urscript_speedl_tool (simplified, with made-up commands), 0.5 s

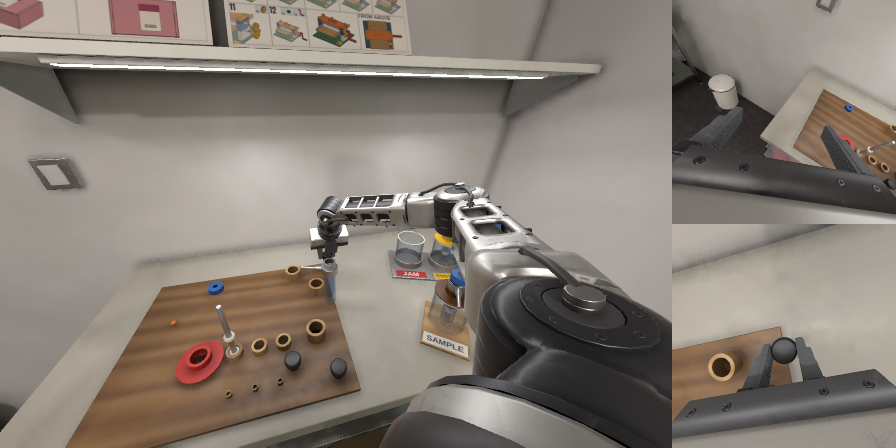R -31 437 596, -10 92 38, 97 0 23, 32. L -470 202 2, -49 54 68, 81 -1 59, 110. Base. Head -48 29. Camera 1371, 0 48 88, 100 0 0

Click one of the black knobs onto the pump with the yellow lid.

right: speedl(in_tool([0.015, 0.202, -0.110, 0.00, 0.00, 0.00]), a=5)
right: rq_move(254)
left: speedl(in_tool([0.000, 0.000, 0.000, 0.00, 0.00, 0.00]), a=5)
left: rq_move(0)
set_base([0.000, 0.000, 0.000])
set_head([0.00, 0.00])
